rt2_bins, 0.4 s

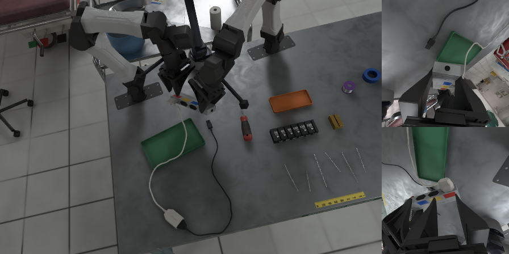R 208 -172 146, 30 9 -95, -86 -40 -31, 44. L 307 -84 122, -5 -53 -85, 40 -79 47, 49. Camera 859 -240 1015, -49 8 -87, 34 93 -11

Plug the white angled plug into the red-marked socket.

0 152 113 132 167 150 66 45 143 123 117 124 153 146 121
